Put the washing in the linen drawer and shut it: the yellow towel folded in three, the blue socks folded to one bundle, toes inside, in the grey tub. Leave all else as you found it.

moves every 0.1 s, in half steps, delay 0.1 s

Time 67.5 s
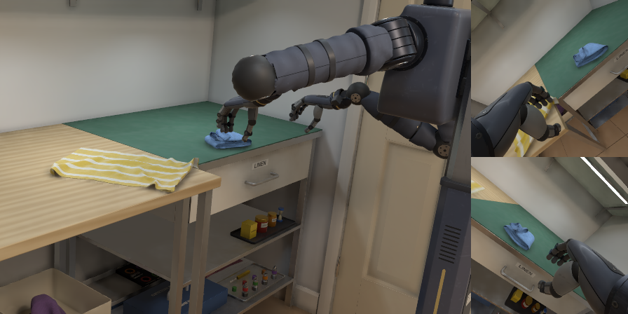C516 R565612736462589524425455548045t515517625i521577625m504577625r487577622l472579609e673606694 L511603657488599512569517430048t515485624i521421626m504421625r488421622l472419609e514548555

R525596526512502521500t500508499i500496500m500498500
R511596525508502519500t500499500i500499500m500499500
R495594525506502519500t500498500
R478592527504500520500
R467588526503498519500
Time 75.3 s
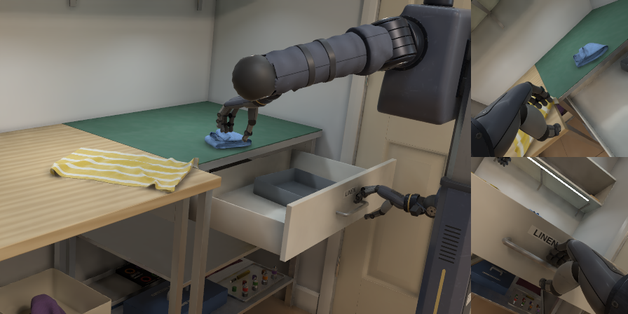C516 R620668702436570532444429543041t515520625i521576626m504576626r488577622l472579609e701590648 L511603657488599512569517430048t515485624i521421626m504421625r488421622l472419609e514548555

hold
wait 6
R502496499
R509482492
R523460483
R525440484500502497500
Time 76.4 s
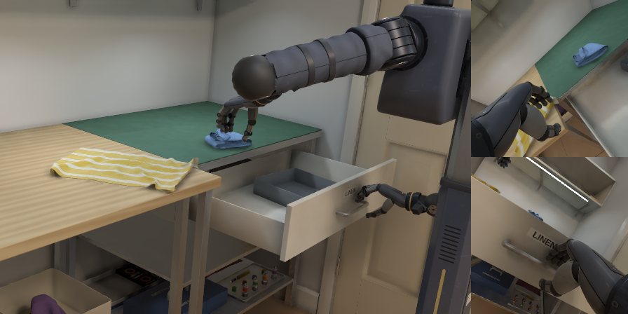C516 R621665701436570532444429543041t515519625i521575626m504575626r488576622l472578609e702588647 L511603657488599512569517430048t515485624i521421626m504421625r488421622l472419609e514548555

R516426491503504495500
R501416502507504489500
R491410511508506485500
R489428512507506489500
R495464507
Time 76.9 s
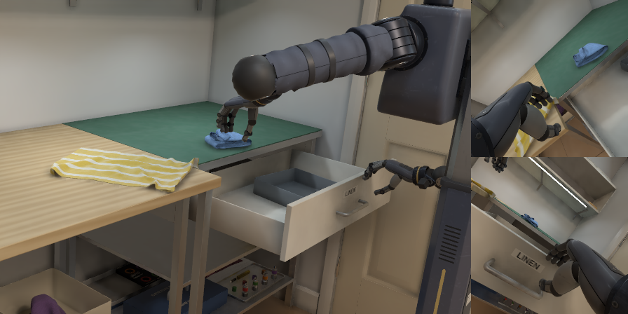C516 R623644701444574537439433543041t515519625i522575626m504575626r488576622l472578609e711574637 L511603657488599512569517430048t515485624i521421626m504421625r488421622l472419609e514548555

hold
hold
hold
hold
R467478510496502493500t500496500i499503500m500503500r500503500l500503500
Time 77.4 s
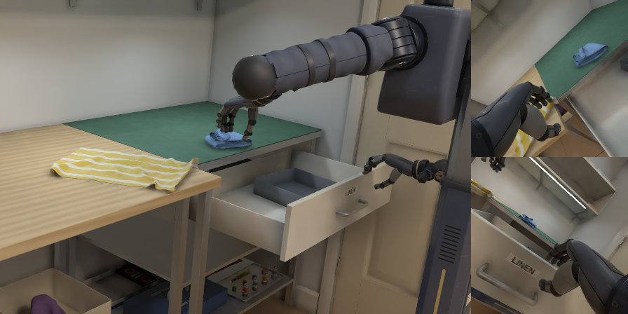C516 R623641701445574538439433542041t515519625i522575626m504575626r488576622l472578609e711572636 L511603657488599512569517430048t515485624i521421626m504421625r488421622l472419609e514548555

R434454524492506488500t500488500i499511500m500511500r500511500l500511500
R419444532490506488500t501480500i500519500m500519500r500517500l500517498
R421444530488506486500t501475499i500521500m500523500r500522500l500520494
R420446529488506486500t500480498i500519498m500520499r500520500l500514494
R420448529491506487500l500508496
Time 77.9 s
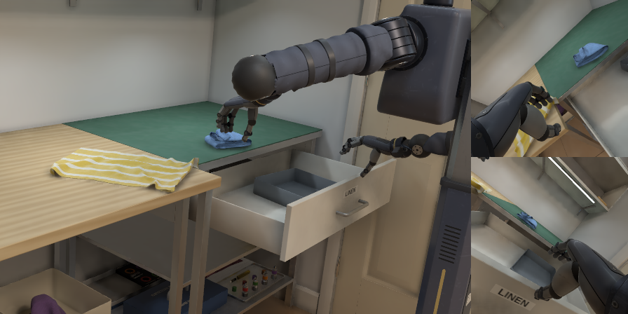C516 R606630708455583534435444551088t515495625i521598626m504598626r488598622l472599605e707578637 L511603657488599512569517430048t515485624i521421626m504421625r488421622l472419609e514548555

R420452529491506487500t500496499e440574543
R417458529490506488500e436582573
R415466530490506488500i500501500e427582596
R415472530490506488500e414576609
R412480530490506488500e404562618
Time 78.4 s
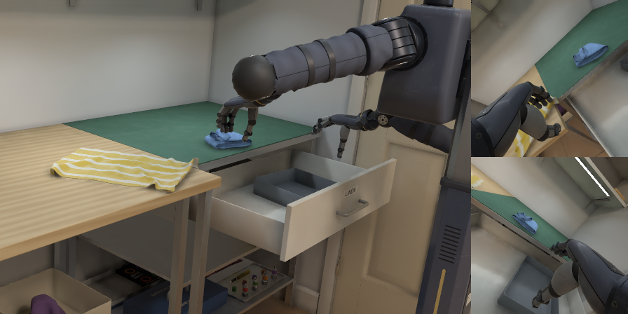C516 R581618717468591527432458560096t515488623i521606624m504606625r488607622l472604602e685602658 L511603657488598512569517430048t515485624i521421626m504421625r488421622l472419609e514548555

R410484529490506488500e396546622
R407490529488504489500e392530620
R407494529488504489500e392514617
R407494529489506491500e394496613
R405492530491506489500e395480608
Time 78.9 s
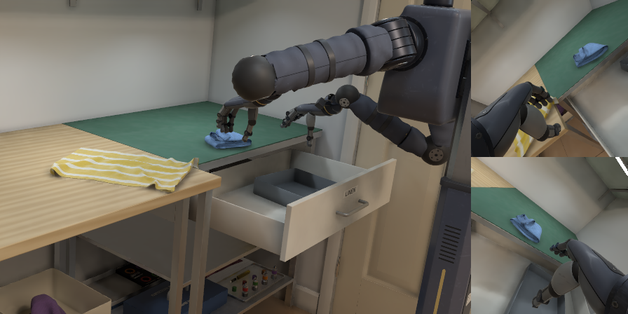C516 R559616724478596520431471567096t515488623i521606624m504606625r488607622l472604602e662609685 L511603657488599512569517430048t515485624i521421626m504421625r488421622l472419609e514548555

R404494529491504489500e395468599
R404494529489504491500e399456591
R407494529489504491500e402446583
R407494529489504491500e403436571
R405494530489506491500e403430556
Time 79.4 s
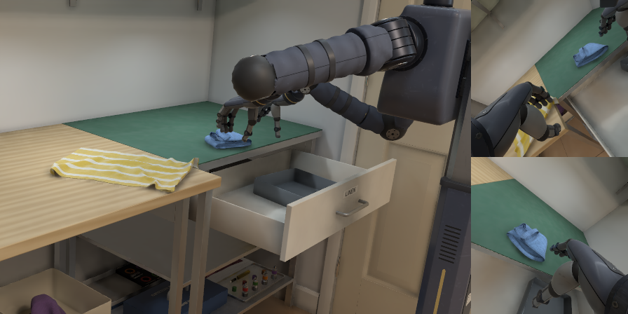C516 R533615732489599512432484572096t515488623i521606624m504606625r488607622l472604602e634600711 L511603657488599512569517430048t515485624i521421626m504421625r488421622l472419609e514548555

R405492530489506491500e403432527
R404492529489504491500e401436500
R410494524489504493500
R444496514495502497500
hold
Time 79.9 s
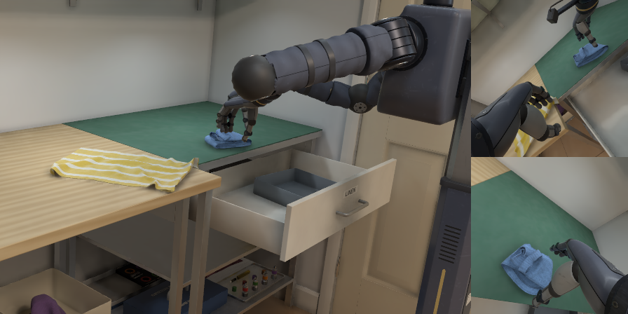C516 R509613740499600502436498577096t515488623i521606624m504606625r488607622l472604602e608581717 L510603657488599512569517430048t515485624i521421626m504421625r488421622l472419609e514548555

hold
hold
R491522502
R484546506
R488552505
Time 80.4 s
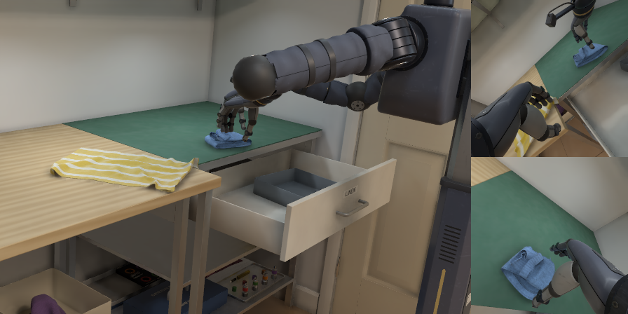C516 R507616740498600502435497576096t515488623i521606624m504606625r488607622l472604602e605580716 L511603657488599512569517430048t515485624i521421626m504421625r488421622l472419609e514548555

R495544504
R500540500
R503536497
R505530493
R508526491
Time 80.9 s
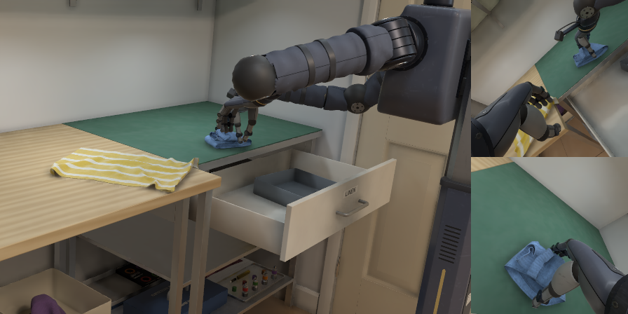C516 R507628741498600502435497576096t515488623i521606624m504606625r488607622l472604602e604581713 L511603657488599512569517430048t515485624i521421626m504421625r488421622l472419609e514548555

R506522492
R505520496
hold
R503508500
Rm501500501
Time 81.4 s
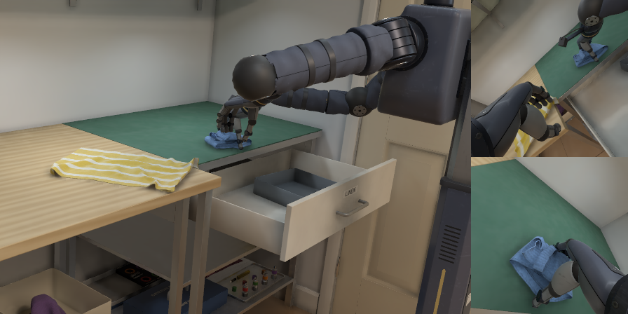C516 R507632739497600503435496576096t515488623i521606624m503607624r488607622l472604602e606583712 L511603657488598512569517430048t515485624i521421626m504421625r488421622l472419609e514548555

R503506500
hold
Rt500504501i500496502m500494501r500496500l500497502
Ri500495501r500495500
Rt500505501l500497502
Rt500508501i500492501m500494500r500495500l500497502
Rt500508501i500492501r500495500l500496502
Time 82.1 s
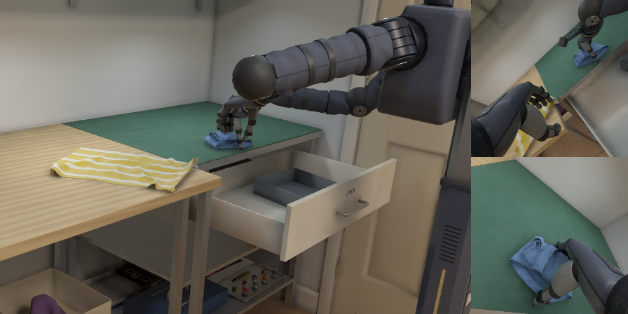C516 R507632739497600503435496576096t515490623i521604624m504605625r488603622l472601604e606583712 L511603657488599512569517430048t515485624i521421626m504421625r488421622l472419609e514548555

Rt500508501i500492501r500495500l500496502
Rt500507501i500493501m500494501r500495500
Rt500507501i500493501m500493501r500495500l500497501
Rr500494500l500496502
Rt500506500i500494500r500494500
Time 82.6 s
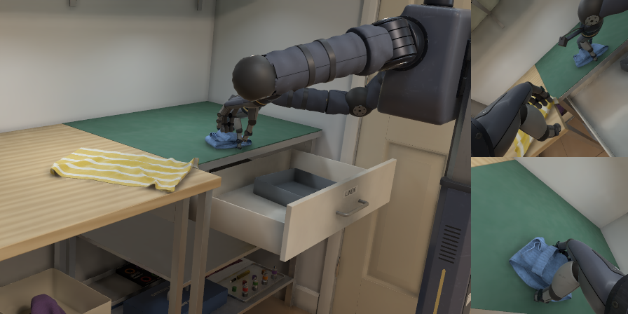C516 R507631739497600503435496576087t515497624i521597625m504600625r488596621l472595607e606583712 L511603657488598512569517430048t515485624i521421626m504421625r488421622l472419609e514548555

Ri500494500m500495500r500494500l500493502
Rt500506500i500494500m500495500r500494500l501491501
Rt500507500i500493500m500495500r500494500
Ri500493501m500494501r500494500l500495500
Rt500507501i500492501r500494500l500494500
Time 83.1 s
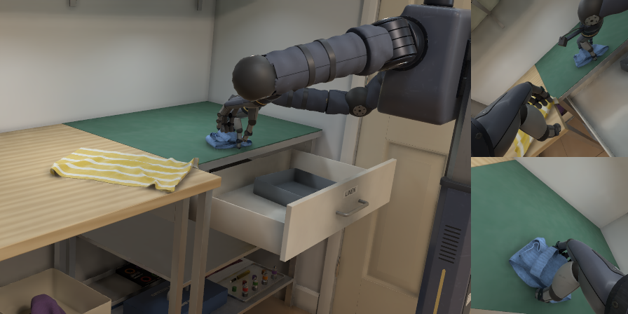C516 R507631739497600503435496576077t515502624i521591625m504596625r488588621l473584609e606583712 L511603657488598512569517430048t515485624i521421626m504421625r488421622l472419609e514548555

Rt500507500m500494500r500494500l500494500
Rt500507500r500495500l500494500
Rt500506500m500495500r500495500l500494500
Rt500506500m500495500r500495500l500494500
Rt500506500m500495500r500495500l500494500
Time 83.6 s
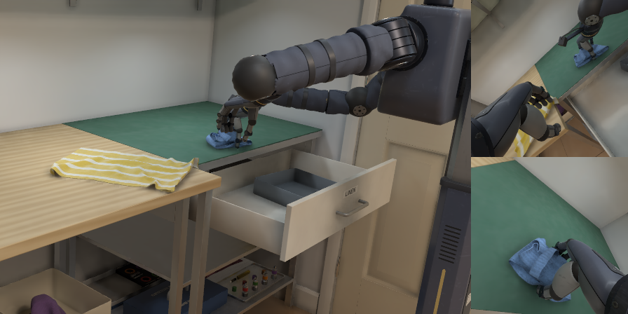C516 R507631740497600503435496576069t515507624i521589625m504592625r488582621l472575609e606583712 L511603657488598512569517430048t515485624i521421626m504421625r488421622l472419609e514548555

Rm500495500r500495500l500495500
Rt500506500i501500500m500495500r500495500l500495500
Rm500495500r500495500l500495500
Rt500506500m500495500r500495500l500495500
Ri500499500r500495500l500495500
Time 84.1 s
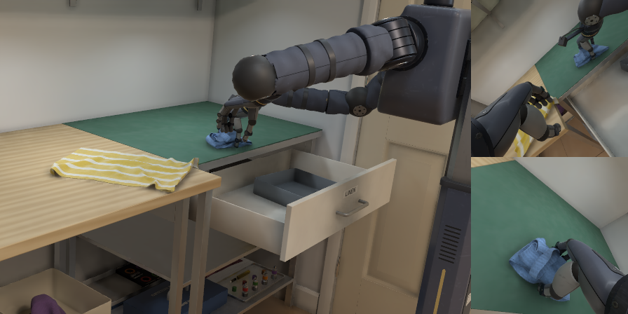C516 R507631739497600503435496576063t515512624i521590625m504590625r488577621l472568609e606583712 L511603657488598512569517430048t515485624i521421626m504421625r488421622l472419609e514548555

Rt500505500m500495500r500495500l500495500
Rt501505500r500495500l500495500
Rm500500501r500495500l500495500
Rr500495500l501495500
Rt500505500r500495500l501495500
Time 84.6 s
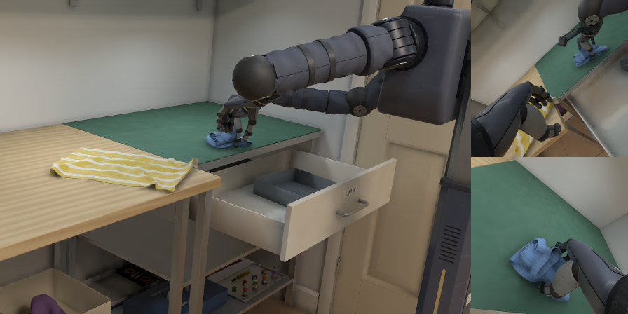C516 R507631739497600503435496576059t515515624i521590625m504589625r488571622l472560609e606583712 L511603657488598512569517430048t515485624i521421626m504421625r488421622l472419609e514548555

Rt500505500r500495500l500495500
Rr500495500l500495500
Rt500505500i500499500r500494500l500494500
Rr500494500l501494500
Rt500505500r500494499l501495500
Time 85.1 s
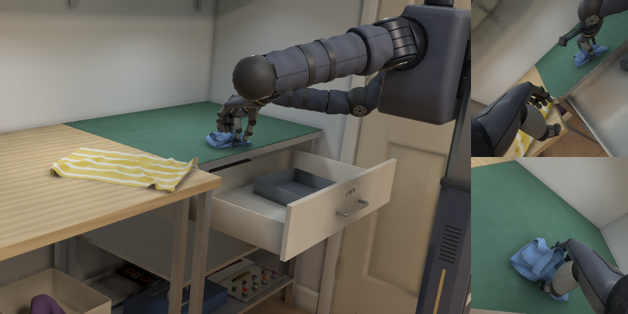C516 R507631739497600503435496576056t515518624i521590625m504589625r488566622l472553610e606583712 L511603657488598512569517430048t515485624i521421626m504421625r488421622l472419609e514548555

Rt500505500r500493499
Rt500505500r500493499
Rt500506500r500494500
Rt500506500r500494500
Rt500507500r500494500
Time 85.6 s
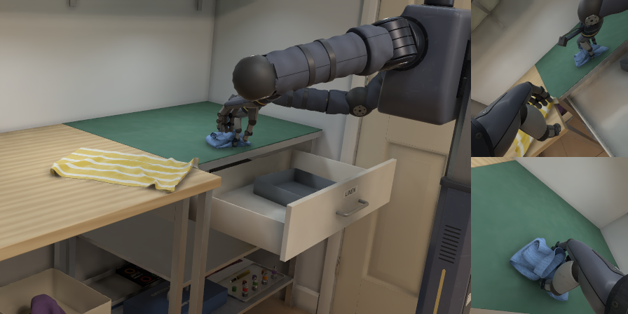C516 R507631739497600503435496576054t515521625i521590625m504589625r487559622l473550610e606583712 L511603657488598512569517430048t515485624i521421626m504421625r488421622l472419609e514548555

Rt500508499r500493499
Rt500509499r500492499
Rr500497499
Rt501506500
hold
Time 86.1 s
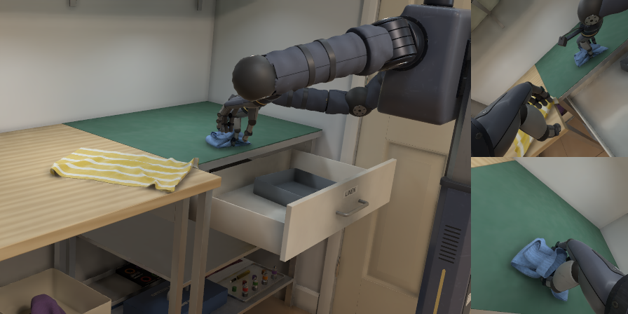C516 R507631740497600503435496576045t515529625i521590625m503589625r487555623l473550610e606583712 L511603657488598512569517430048t515485624i521421626m504421625r488421622l472419609e514548555

Rt500505500r501499499
Rt500506500
Rt500507499
Rt500508499
Rt500509499
hold
Rt501508499
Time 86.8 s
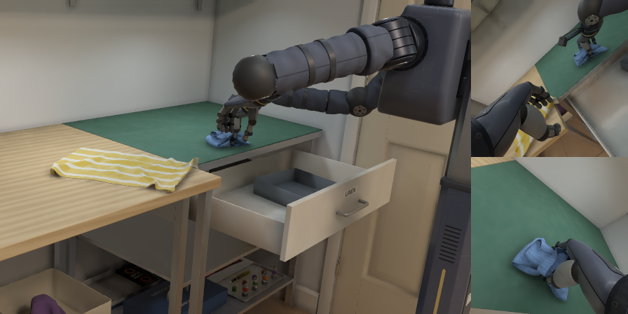C516 R507631739497600503435496576040t514534626i521590625m504589626r487555622l473550610e606583712 L511603657488598512569517430048t515485624i521421626m504421625r488421622l472419609e514548555

Rt501509499
Rt501510499
Rt501511499
Rt501513496i500494501m501498500r500522500l496517502
Rt503528488i500484500m501491499r500525499l500534499
Rt505539480i500477498m501486498l501530499
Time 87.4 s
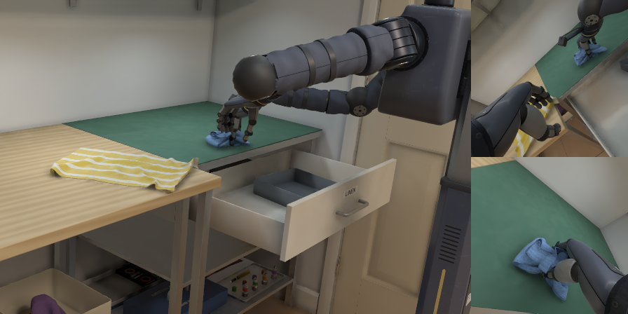C516 R508631739497600503435496576035t515540626i521589625m504590626r487559622l471553611e606583712 L511603656488598512569517430048t515485624i521421626m504421625r488421622l472419609e514548555

Rt505532481i499478497m500486498
Rt503519489m500490499
Rt503516490r500501500
Rr500499500
Rt504516489i500482498m500490499r500498500l501500499
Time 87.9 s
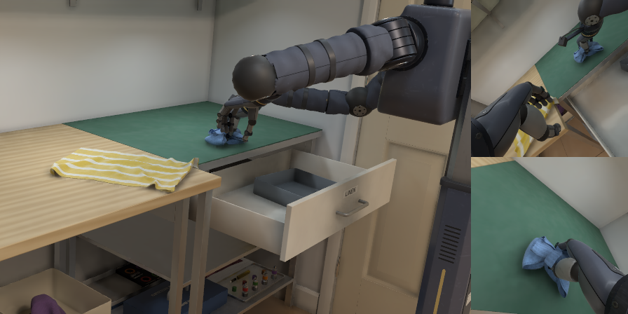C516 R507631740497600504435495576005t516563617i521582625m504585625r488578621l472582610e606583712 L511603657488598512569517430048t515485624i521421626m504421625r488421622l472419609e514548555

Rr500499500
R503510497r500500501
R503500497r500501501
R503486497t503517489
R502464499i499481498r500502500
R500446500
R500438500t503518488i499481497m500491498r500497499
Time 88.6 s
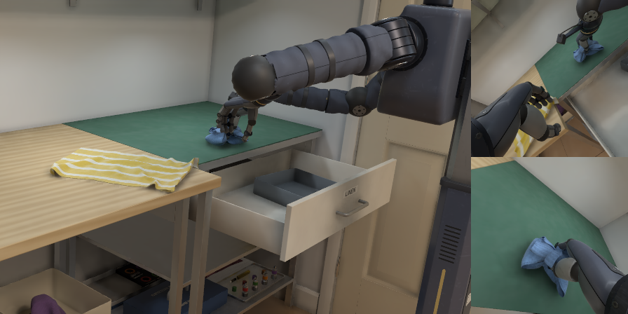C516 R508628739498600503435497576004t516562618i521582625m504583625r488579622l472581609e606583713 L511603657488599512569517430048t515485624i521421626m504421625r488421622l472419609e514548555

R502442499r500495499e496484517
R500464500l500499500
Rr500498500
Rr500501501
Rr500502501
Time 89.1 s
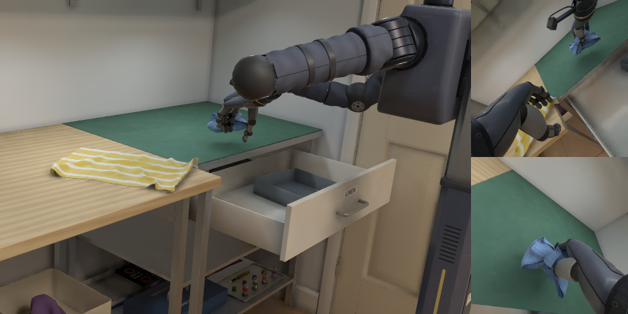C516 R508617739498600502435497576004t516562618i521581625m504582625r488576621l472581609e605580715 L511603657488599512569517430048t515485624i521421626m504421625r488421622l472419609e514548555

hold
Rr500499500
hold
R503498500
R522480495501488502500
R545458488504474505500
R566454488504474505500r499500500
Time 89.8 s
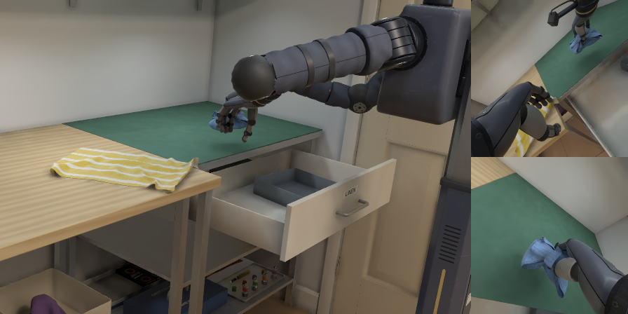C516 R511614738497600503431496572004t516562618i521581625m504582625r488578622l472581609e607581717 L510603657488599512569517430048t515485624i521421626m504421625r488421622l472419609e514548555

R577466492504480505500
R585484501t503519488
R591500509501500502500r500499500
R597508512501506502500t503520487i500479496m500490498r501495499l501499500
R601510514501508502500
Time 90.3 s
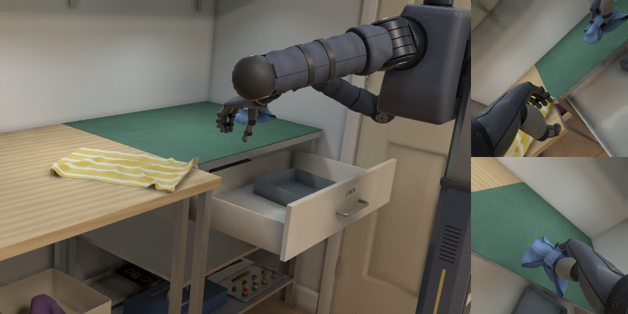C516 R533608738493600506424491564004t516563618i521582625m504582625r487578622l472580609e628589724 L511603657488599512569517430048t515485624i521421626m504421625r488421622l472419609e514548555

R601510517501508502500r500495499
R599512515501508502500r500499500e599506515
R598512514501508502500r500501500
R598510514501508502500
R592514516501508502500r500499500
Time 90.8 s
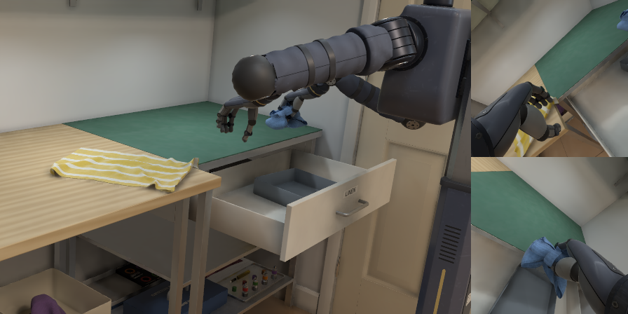C516 R560611742491599508429488569004t516563618i521582625m504582625r488575621l472579609e655593727 L511603657488599512569517430048t515485624i521421626m504421625r488421622l472419609e514548555

R585522517503506500500r500497500
R570536517504506502500
R551550517503504503500r500499500
R531566518503504503500r500501500
R514580520504502502500
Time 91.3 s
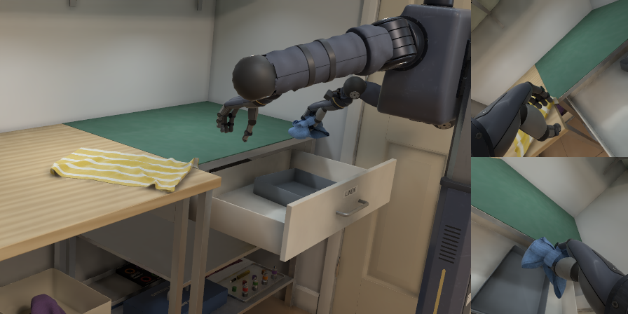C516 R578620746489599511433485573004t516563618i521582625m504581625r488575621l472579609e679590725 L511603657488599512569517430048t515485624i521421626m504421625r488421622l472419609e514548555

R504590520505500503500r500499500
R498594520504500505500r500497500e503516476
R494592518504500505500e493518477
R494588515r499500500e488520476
R495580510503500503500r500502500e485520476
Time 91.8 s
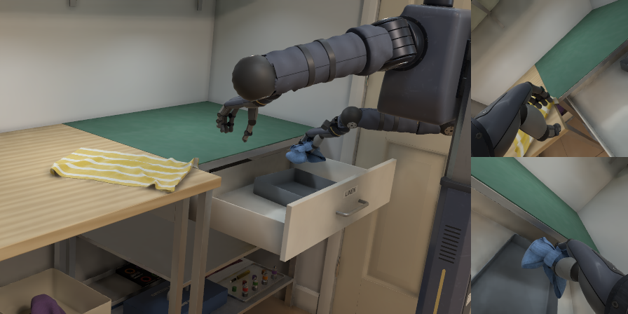C516 R578647752487598514434480572004t516563618i521582625m504581625r488575621l472579609e681594718 L511603657488599512569517430048t515485624i521421626m504421625r488421622l472419609e514548555

R495570507
R497562505r500498500
R497560503r500496500
R497560503
R497558503r500501500
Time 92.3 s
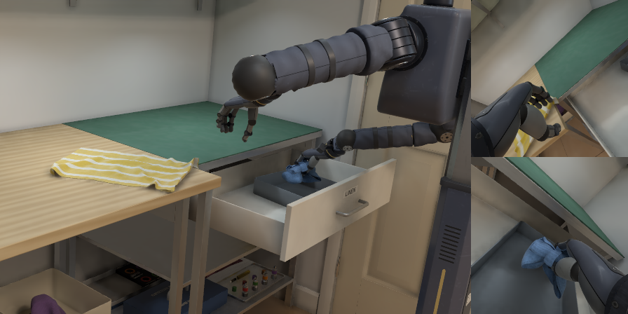C516 R578663754486598515434479572004t516563618i522582625m504581625r488575621l472579609e677598713 L511603657488599512569517430048t515485624i521421626m504421625r488421622l472419609e514548555

R497558503r500503500
R496558501r500502500
R497538503r500497500
R498514501r500495499
hold
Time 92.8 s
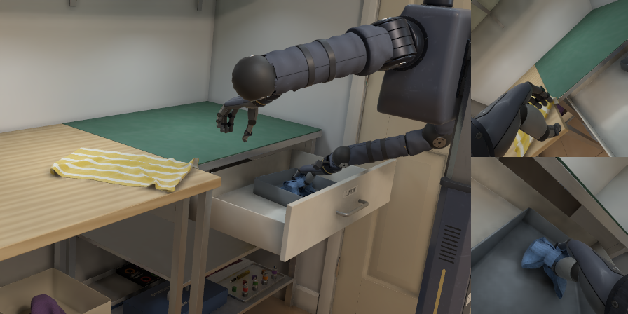C516 R577676754486598515434479572004t516563618i522582625m504581625r488575621l472579609e671602708 L511603657488599512569517430048t515485624i521421626m504421625r488421622l472419609e514548555

Rr500501500
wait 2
Rr500498500
R501498502
hold
Rr500501500
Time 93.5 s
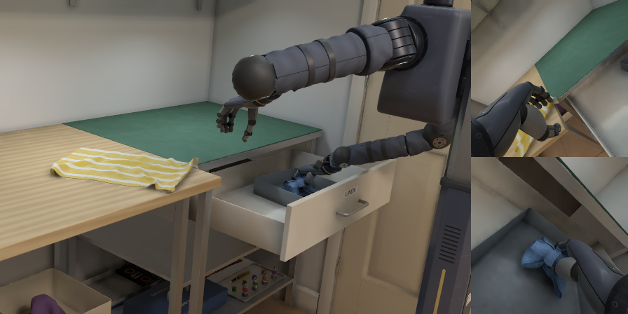C516 R577676754486598515434479572004t516563618i522582625m504581625r488575621l472579609e671602708 L511603657488599512569517430048t515485624i521421626m504421625r488421622l472419609e514548555

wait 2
Rr500497500
Rt503516490i499481497m500491498r500498500
Rt500491503i499492500m500499500r500506501l500506500
Rt499455509i499507501m500510501r500517501l500514499
Rt499442506i500515500m500515500r500520500l500516497
Rt500450502i500518499r500517499l501511497
R500502500t500466497i500509499r500511498l501507497
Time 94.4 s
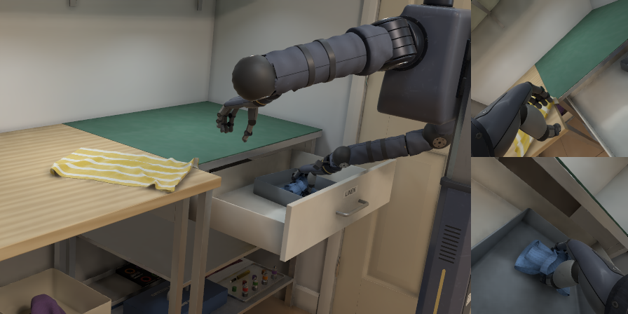C516 R576676755485598515434479572057t515520627i521591626m504593626r488593622l472594607e671602708 L511603657488599512569517430048t515485624i521421626m504421625r488421622l472419609e514548555

Rt500475496r500507499l500504498
Rt500481496l500501500
Rt500485496r499501500
hold
Rt500495499r500498500
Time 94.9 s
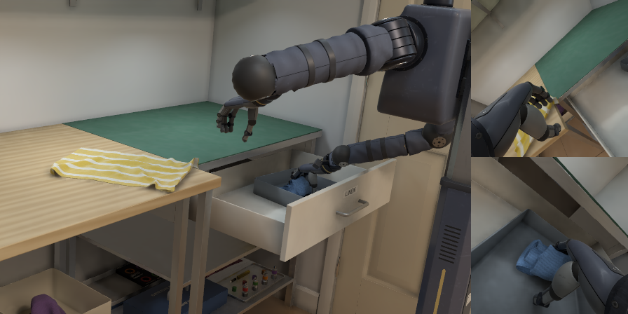C516 R576676755486598515434479572091t515490622i521597625m504596625r487601621l473597606e670602708 L511603657488599512569517430048t515485624i521421626m504421625r488421622l472419609e514548555

Rt499499500r500496501
Rt499502500
Rt499503501
Rt500505501r500499500
Rt500506501
Rt500508501
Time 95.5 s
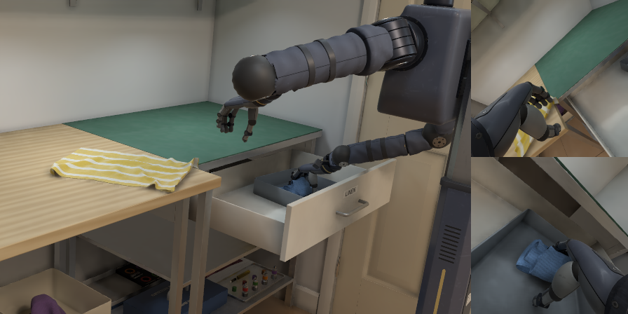C516 R576676754486598515434480572091t515490622i521597625m504596625r487597622l473596607e671602708 L511603657488598512569517430048t515485624i521421626m504421625r488421622l472419609e514548555

Rt499508501
Rt499507501r500499500
Rt499506501
R501506502
Rt500505501
R501500502l499502499
R503488500
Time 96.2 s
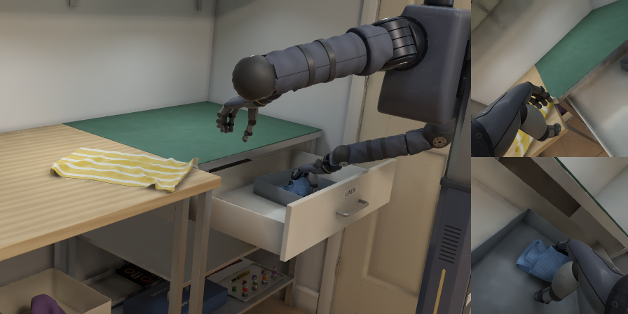C516 R576676754486598515434480572084t515497624i521597625m504596625r487597622l473596607e671602709 L511603657488598512569517430048t515485624i521421626m504421625r488421622l472419609e514548555

R503468497
R506444495t500498500l500502499e527484519
R507430496t500496500e532478525
R506428495e529480525
R506430495e525480523
